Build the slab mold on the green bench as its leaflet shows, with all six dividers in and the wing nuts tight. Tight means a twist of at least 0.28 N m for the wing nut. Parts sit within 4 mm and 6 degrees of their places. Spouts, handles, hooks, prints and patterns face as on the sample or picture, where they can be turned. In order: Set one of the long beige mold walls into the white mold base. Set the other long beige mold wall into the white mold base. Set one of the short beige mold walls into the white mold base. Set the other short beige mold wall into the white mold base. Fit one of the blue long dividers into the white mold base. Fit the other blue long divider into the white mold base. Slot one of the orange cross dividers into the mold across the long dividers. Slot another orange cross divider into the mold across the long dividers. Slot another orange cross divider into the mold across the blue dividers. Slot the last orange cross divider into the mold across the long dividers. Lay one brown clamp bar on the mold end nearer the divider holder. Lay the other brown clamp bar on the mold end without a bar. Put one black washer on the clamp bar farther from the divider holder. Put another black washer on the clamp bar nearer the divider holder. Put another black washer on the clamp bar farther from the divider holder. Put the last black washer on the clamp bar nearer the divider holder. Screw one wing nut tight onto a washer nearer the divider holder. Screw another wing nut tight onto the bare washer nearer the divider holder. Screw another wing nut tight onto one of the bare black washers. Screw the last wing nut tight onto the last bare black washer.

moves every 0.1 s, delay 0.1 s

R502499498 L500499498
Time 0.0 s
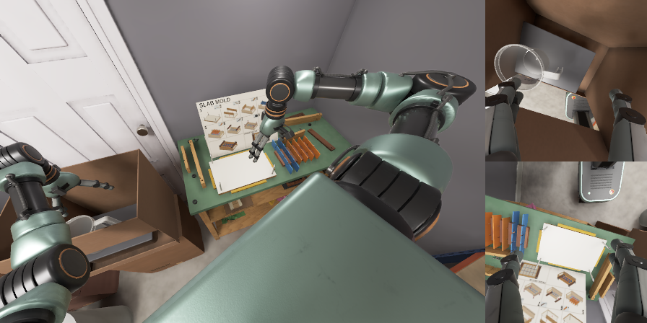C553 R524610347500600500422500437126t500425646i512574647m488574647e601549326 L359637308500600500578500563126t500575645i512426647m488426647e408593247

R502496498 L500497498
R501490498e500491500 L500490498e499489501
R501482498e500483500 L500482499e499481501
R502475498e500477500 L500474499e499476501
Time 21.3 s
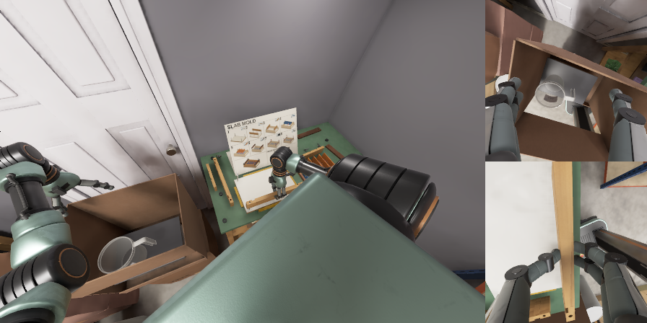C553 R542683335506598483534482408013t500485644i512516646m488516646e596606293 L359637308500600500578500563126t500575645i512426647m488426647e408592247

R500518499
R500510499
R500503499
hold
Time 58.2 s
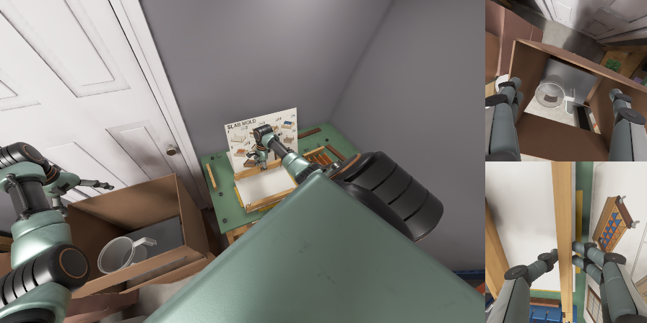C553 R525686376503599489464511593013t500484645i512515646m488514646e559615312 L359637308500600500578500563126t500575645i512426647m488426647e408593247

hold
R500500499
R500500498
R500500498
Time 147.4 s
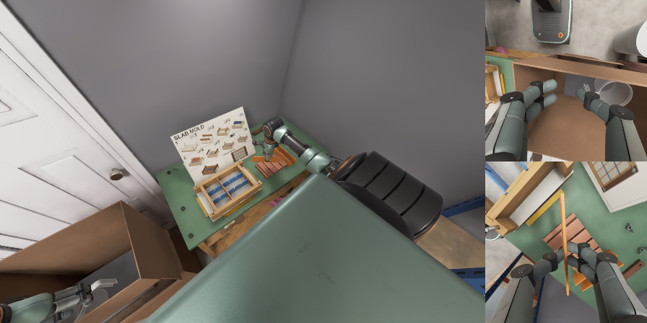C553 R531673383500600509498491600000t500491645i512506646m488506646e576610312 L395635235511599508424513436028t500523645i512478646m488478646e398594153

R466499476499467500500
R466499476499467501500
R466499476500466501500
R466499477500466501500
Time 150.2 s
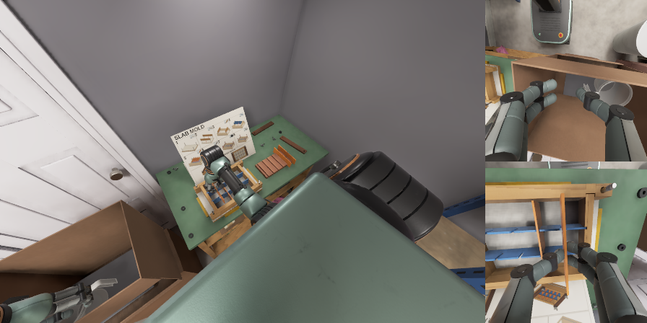C553 R467679340492600494420490441000t500491645i512506646m488506646e522626283 L395635235511599508424513436028t500523645i512478646m488478646e399594153

R501504500
R501502500
hold
hold
R501504499
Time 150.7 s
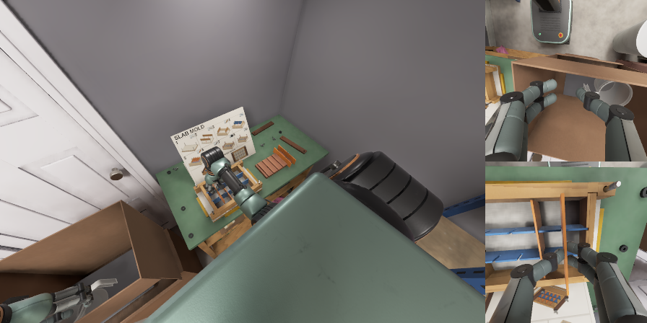C553 R467681340492600494420490441000t500491645i512506646m488506646e523626283 L395635235511599508424513436028t500523645i512478646m488478646e399594153

R501509499
R502513499
R502512500
R501512500
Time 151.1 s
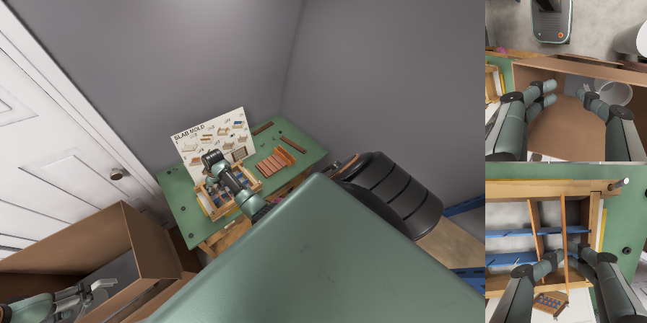C553 R467685340492600494420490441000t500491645i512506646m488506646e523626283 L395635235511599508424513436028t500523645i512478646m488478646e399594153

R501512500
R501511500
R502511500
R501509500
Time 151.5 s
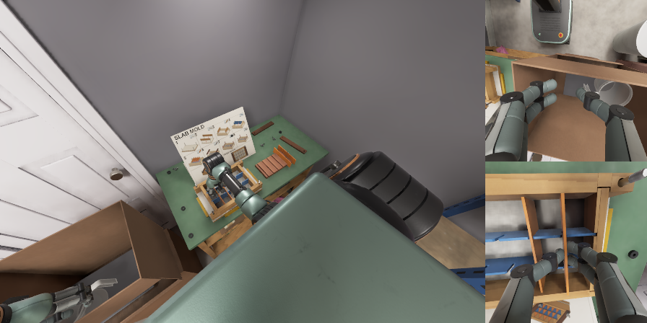C553 R467690340492600494420490441000t500491645i512506646m488506646e523626284 L395635235511599508424513436028t500523645i512478646m488478646e399594153

R501507500
R501503500
hold
hold
hold
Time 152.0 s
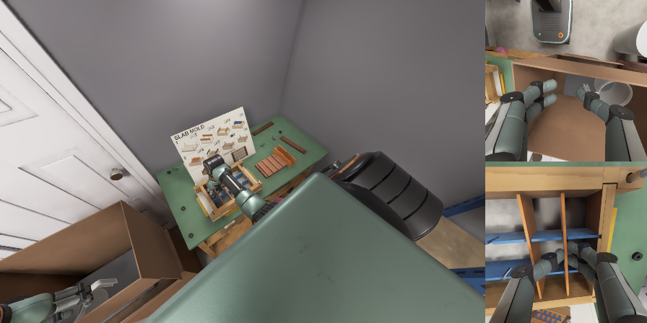C553 R466692340492600494420490441000t500491645i512507646m488506646e523626284 L395635235511599508424513436028t500523645i512478646m488478646e399594153

Rt500507497i500494498m500494498
R502499500t500499500i500499500m500499500
R501498500t500498500i500502500m500501500
R501496500t500497500i500503500m500503500
R501489500t500497500i500504500m500504500
R501483499t500495500i500507500m500507500
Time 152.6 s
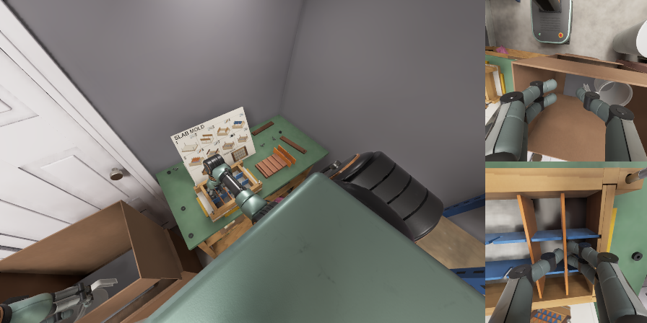C553 R467692340492600494420490441003t500488645i512508647m488508647e523626284 L395635235511599508424513436028t500523645i512478646m488478646e399594153

R501480499t500497500m500506500
R501483499t500498500m500505500
R501489500
hold
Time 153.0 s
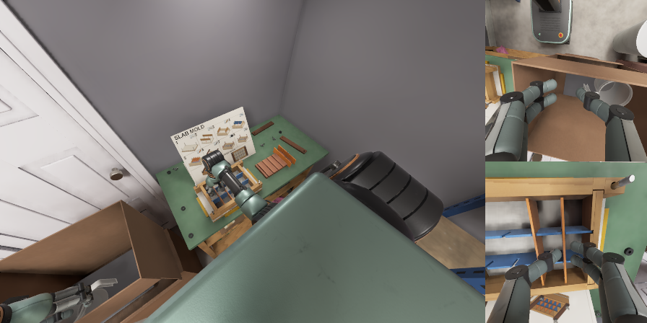C553 R467685340492600494420490441013t500484645i512514647m488514647e523626283 L395635235511599508424513436028t500523645i512478646m488478646e399594153

hold
hold
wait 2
B501496500
B505484500
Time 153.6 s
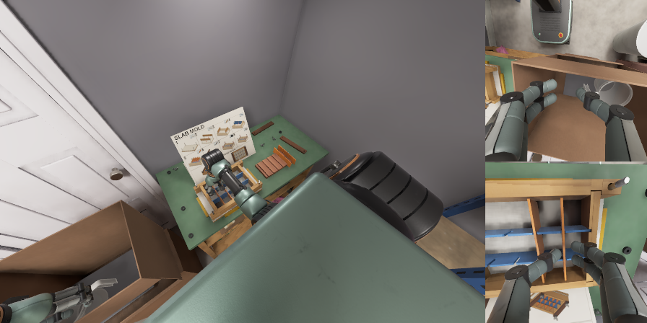C553 R466684340492600494420490441014t500484645i512515647m488515647e523626283 L395635235511599508424513436028t500523645i512478646m488478646e399594153

Rt500499501 B511469500
B515458500
B516455500
B513461500
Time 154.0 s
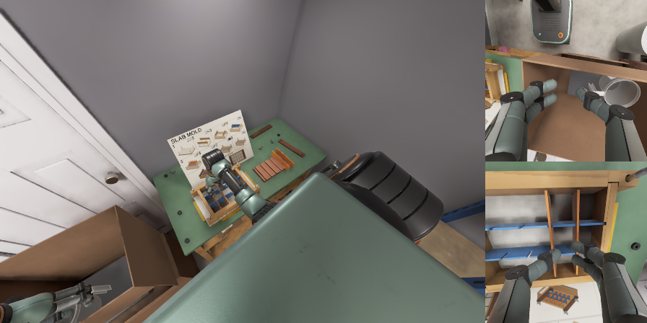C553 R468683342493600494420491441015t500483646i512515647m488515647e525626287 L396635236511599509424514436028t500523645i512478646m488478646e401595157

B508476500
hold
hold
hold
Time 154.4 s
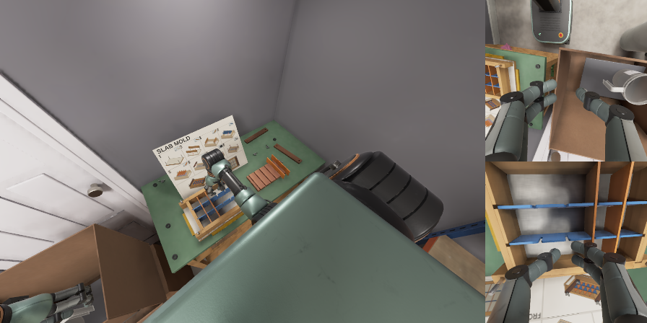C554 R465684338492599493420489441015t500483646i512515647m488515647e520626279 L394634234510599507424512436028t500523645i512478646m488478646e396593148

hold
hold
hold
hold
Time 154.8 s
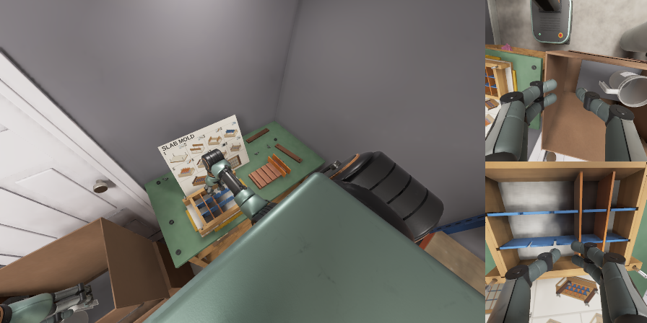C553 R467684341493600494420491441015t500483646i512515647m488515647e524626285 L395636236511599509424514436028t500523645i512478646m488478646e400594155

hold
hold
hold
R511499505
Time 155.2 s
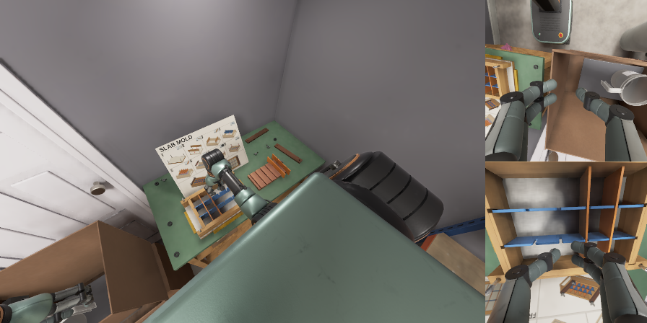C553 R466684340492599494420490441015t500483646i512515647m488515647e522626283 L395635235510599508424513436028t500523645i512478646m488478646e398594153

R525499514
R541499524
R549499528
R552499528500501500500
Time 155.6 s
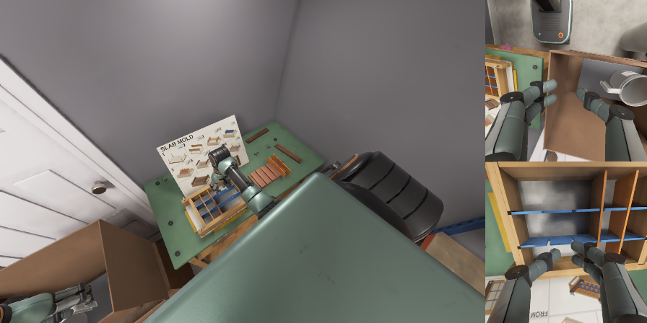C553 R475684346492600494420490441015t500483646i512515647m488515647e531627288 L395635235511599508424514436028t500523645i512478646m488478646e399594154

R552498528
R553498528
R553498529
R552499528
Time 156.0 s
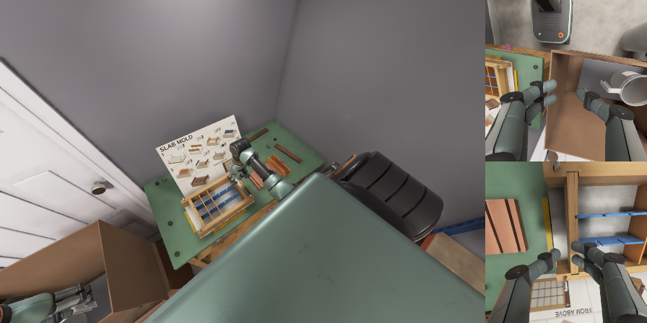C553 R496683357492600494419490442015t500483646i512515647m488515647e549625297 L395635235511599508424513436028t500523645i512478646m488478646e399594153

R553499529
R552498529
R552498529501501500500
R552498528
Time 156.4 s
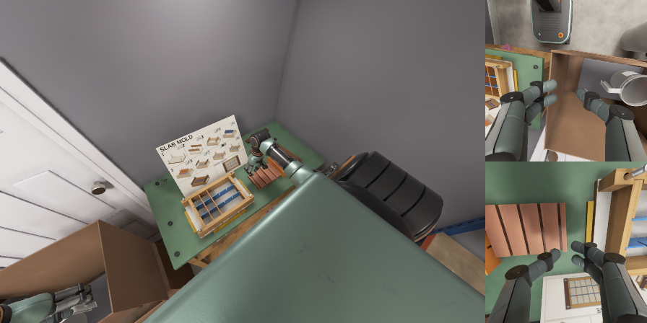C553 R517683369492600494419490442015t500483646i512515647m488515647e565618306 L395635235511599508424513436028t500523645i512478646m488478646e398594153

R552498527
R552498528
R551498528
R549498527
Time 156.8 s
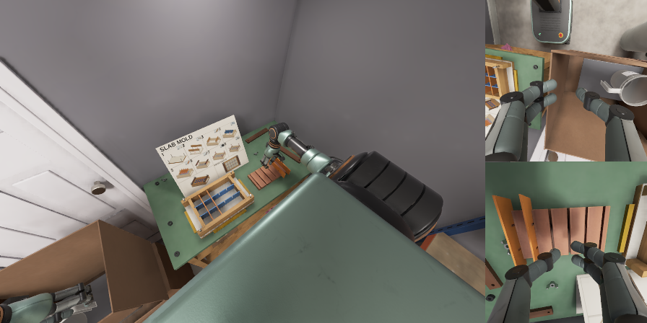C553 R539683381492600495419490443015t500483646i512515647m488516647e576609313 L395635235511599508424513436028t500523645i512478646m488478646e398594153

R547499526501501499500
R533503518
R519507509
R507506502
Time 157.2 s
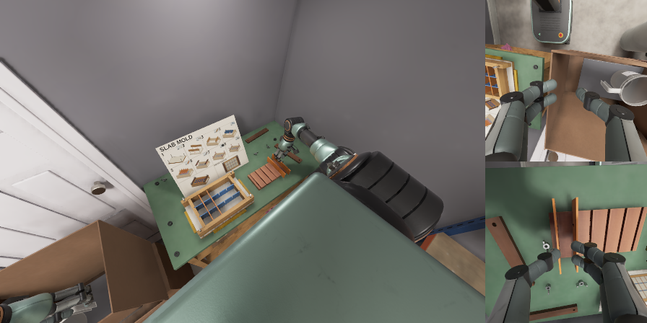C553 R557683391492600495418491443015t500483646i512515647m488515647e577603319 L395635235510599508424513436028t500523645i512478646m488478646e398594153

hold
R501499499
hold
hold
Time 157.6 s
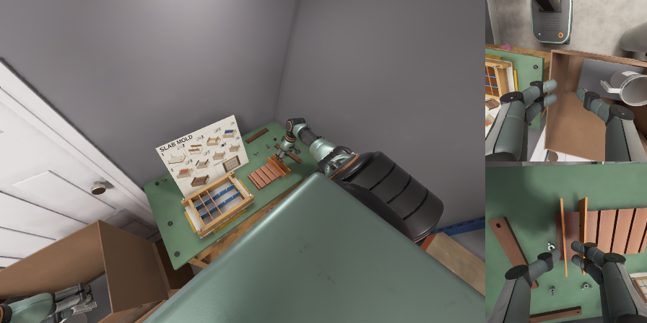C553 R559685392493600495418491443015t500483646i512515647m488515647e576603320 L395635235511599508424513436028t500523645i512478646m488478646e398594153

R500506499
R499513499
R499519499
R499519499
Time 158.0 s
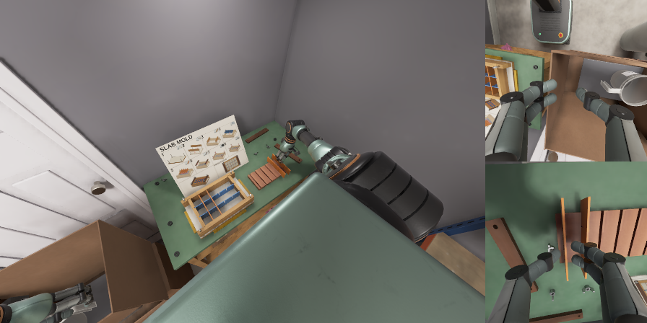C553 R558689393493600495418491443015t500483646i512515647m488515647e574604321 L395635235510599508424513436028t500523645i512478646m488478646e398594153

R500516499
R500512499
hold
R500501499
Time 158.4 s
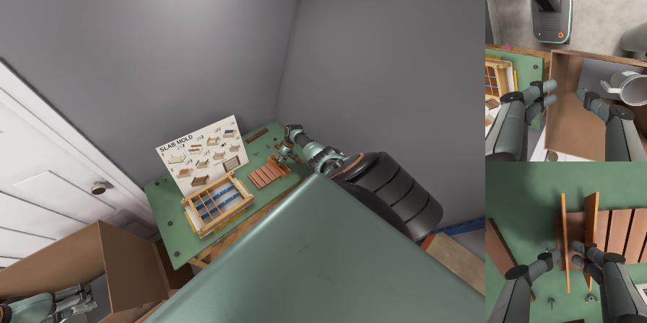C553 R558695392493600495418491443015t500483646i512515647m488515647e569605322 L395635235511599508424513436028t500523645i512478646m488478646e398594153

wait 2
Rt500505500i500496500m500495500
Rt500506500i500495500
Rt500506500i500495500m500494500
Rt500506500i500495500m500494500
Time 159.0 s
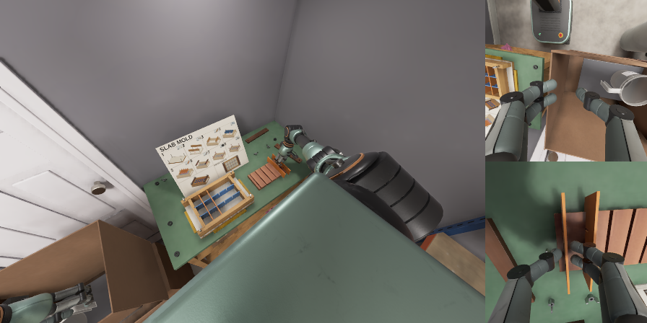C553 R558695393493600495418492443009t500486646i512513647m488513647e568605322 L395635235511599508424513436028t500523645i512478646m488478646e398594153

Rt500506500i500495500m500494500
Ri500495500m500494500
Rt500503499i500499500m500498499
Rt500508496i500495498m500494497
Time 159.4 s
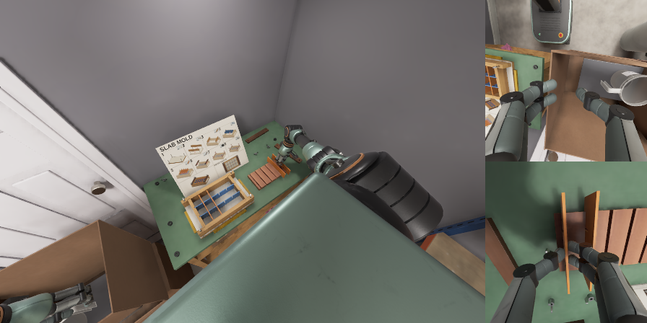C553 R558695393493600495418492443001t500491647i512509647m488508648e568605323 L395635235511599508424513436028t500523645i512478646m488478646e398594153

Rt500514492i500491495m500490494
Rt500516491i500488494m500487494
hold
hold
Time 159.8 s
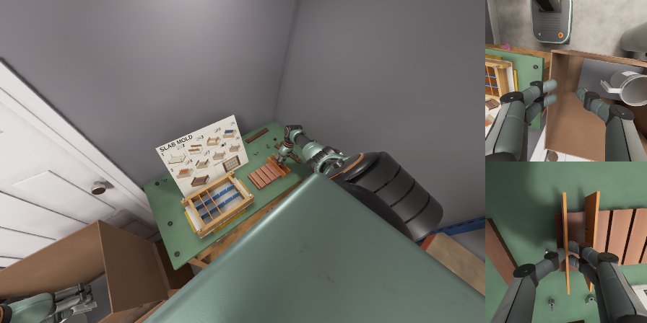C553 R558695392493600495418492443000t500492645i512508647m488508647e568605322 L395635235511599508424513436028t500523645i512478646m488478646e398594153

R501487499i500488495
R501474499
R501461499
R500453497
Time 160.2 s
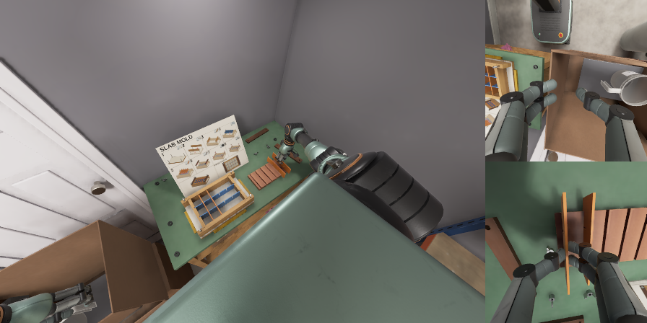C553 R559690393493600496418492443000t500493645i512508647m488508647e572604321 L395635235511599508424513436028t500523645i512478646m488478646e399594153

R494449494
R486452489
R473466480499499500500
R462483473
